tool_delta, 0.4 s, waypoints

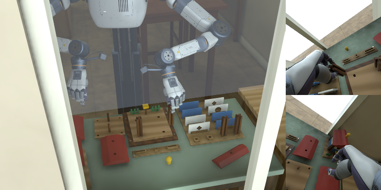R -287 865 1203, 0 100 0, -7 0 -100, 11, tips 15 28 125, 15 65 125, 6 43 74, -10 40 66, -21 39 59. L 86 917 1196, 0 100 -2, -35 2 94, 6, tips 13 -34 124, 19 -66 125, 6 -44 74, -10 -40 66, -21 -39 59. Base. Camera 1066, -2 57 82, 100 4 0

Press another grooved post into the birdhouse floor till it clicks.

R500500500500500500499t500500500i500500500m500500500r500500500l500500499 L527518529500501498494t501493498i499505499m500501500r500500499l499500500 B500500500
